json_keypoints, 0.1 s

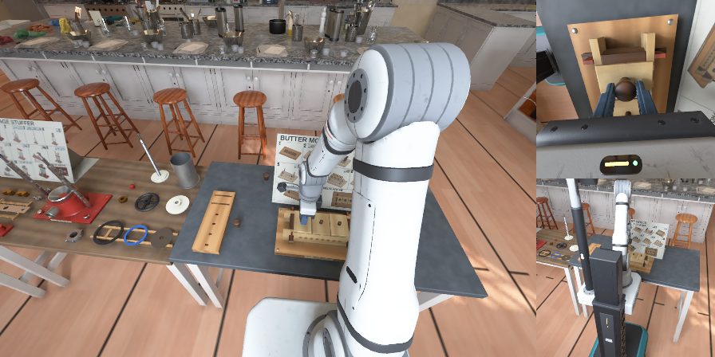R 442 65 916, 1 0 -100, 100 -2 1, 30. Base. Camera 2 156 1564, 69 6 -72, 8 -100 0
{"arm": {"points": [440.8, 65.0, 1035.8, 416.5, 65.6, 915.7, 466.7, 64.5, 916.0]}, "base": [0.0, 0.0, 0.000]}

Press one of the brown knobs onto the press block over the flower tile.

{"arm": {"points": [441.2, 65.0, 1026.7, 431.7, 65.3, 906.6, 451.7, 64.9, 906.7]}, "base": [0.2, 0.0, 0.000]}
